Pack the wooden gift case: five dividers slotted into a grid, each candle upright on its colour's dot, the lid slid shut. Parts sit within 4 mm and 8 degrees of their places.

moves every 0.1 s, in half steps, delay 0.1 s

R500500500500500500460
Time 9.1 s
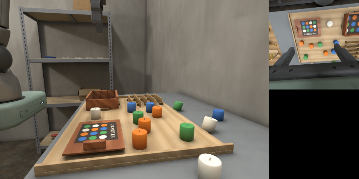C509 R473472357500600500483500599110e388398383

R503504506500500500460
R504512518500498500460
R510524535500492500460
R516536550500482500463
R522542560500472500500
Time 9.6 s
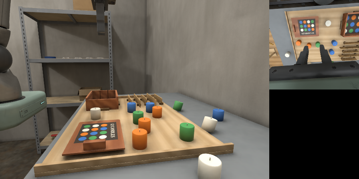C509 R475476362500600500479500598022e389398384

R520542564500468500500
R520542562500466500500
R520544560500464500500
R520544562500464500500
R520542562500464500500
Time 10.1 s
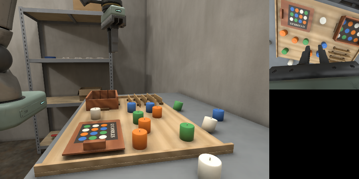C509 R481488379500600500449500586021e395400388

R522542562500464500500
R522542562502464500500
R520542562502464500500
R520542562500464498500
R520542562500466498500
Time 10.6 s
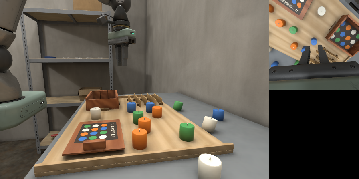C509 R486500396500600500423500564021e404403393

R520542562500466500500
R522542562500464500500
R520544562500464500500
R520542560502464500500
R520542562502464500500
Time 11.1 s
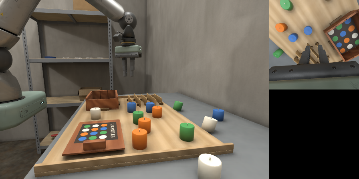C509 R492512413500600500406500534021e414409398

R520542562500464498500
R520544562500464498500
R520544560500466500500
R519546558500466500500
R519552556500468500500
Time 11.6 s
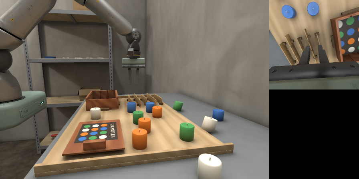C509 R498524430500600500400500501021e424417405

R517558552502474500500
R513554539502482500500
R507538521
R503522508e506512515
Re499504510
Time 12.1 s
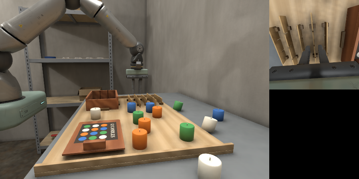C509 R501537441500600500401500483021e433427410

hold
hold
R500500500
R500508500
R500516500
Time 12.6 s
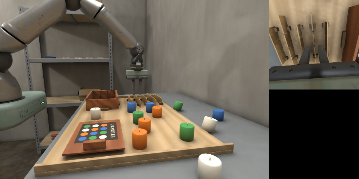C509 R501538441500600500401500483021e433428412

R500526500
R500534500
R498532500
R500520500
R500508500
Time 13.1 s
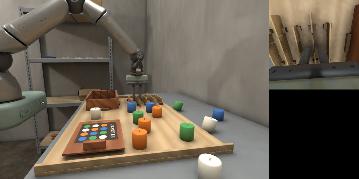C509 R501545441500600500401500483021e435431412

R500504500
R500502500500500500478
R500500500
hold
hold
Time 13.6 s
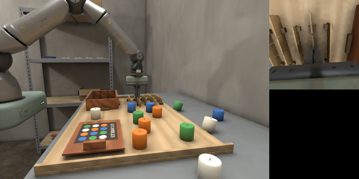C509 R501546440500600500401500483002e436431413

hold
hold
R500490500
R500476500
R498458500
R494442499
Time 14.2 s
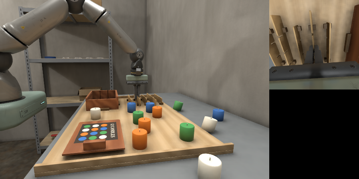C509 R501543440500600500401500483002e435430412

R475436495
R453438492
R426452487
R409472483
R401488482
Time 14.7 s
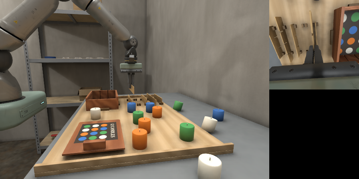C509 R491528439500600501401500483002e423418408

R397496481
R397500481
R399500481
R409504483
R424508485
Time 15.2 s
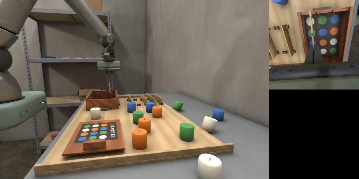C509 R463526434500600501401500483002e405405403

R451510492
R477512497
R492510499
hold
R500502500
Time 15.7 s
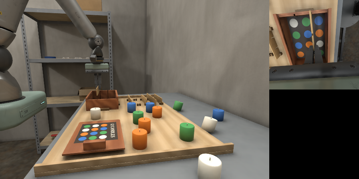C509 R451529432500600500401500483002e399403401

hold
hold
hold
R502502500
hold
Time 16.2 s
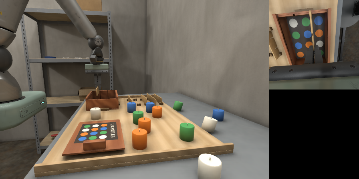C509 R451529432500600500401500483002e400403401

hold
hold
hold
R500506500
R500510500
R500508500
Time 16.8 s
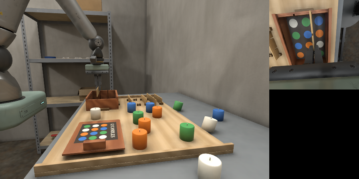C509 R451530432500600500401500483002e400403402

hold
hold
R500506500
R500510500
R500512500
R500512500
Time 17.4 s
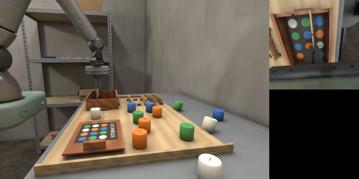C509 R452532432500600500401500483002e402404402

hold
hold
R500500500
hold
R500502500
R500512500
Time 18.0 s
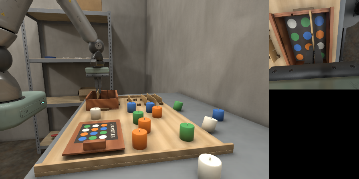C509 R452534432500600500401500483002e403404403

R500524500
R500534500
R500540500
R500536500
R500528500
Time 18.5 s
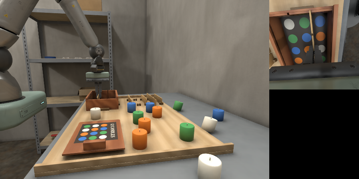C509 R452541432500600500401500483002e408407405

R500516500
hold
hold
R500500500500500500518
hold
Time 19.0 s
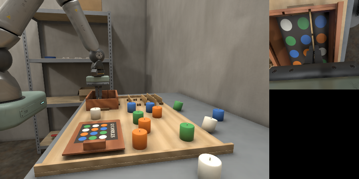C509 R452544432500600500401500483002e411409407

hold
hold
R500494500
R500480500
R504460499e471482492
R510442501
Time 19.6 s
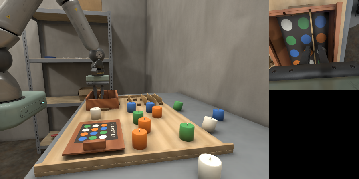C509 R452543432500600500401500483020e409408406

R531440506
R562454512
R587474517
R601490518
R605500517
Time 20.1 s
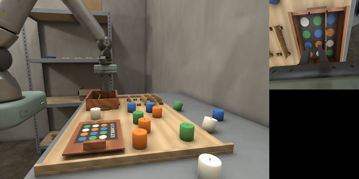C509 R464530434500600500401500483020e408407404

R607504519
R607502521
R607502521
R605504519
R605506519
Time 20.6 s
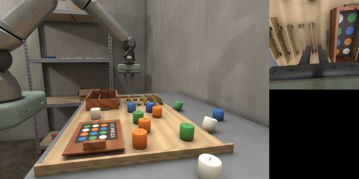C509 R494530439499600500401499483020e426420409

R601512519500500498500
R595522516
R570528513
R539528509
R515520504
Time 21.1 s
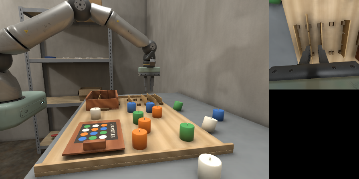C509 R519535443499600500401499483020e442440412

R504510501
hold
hold
R500506500
R500516500
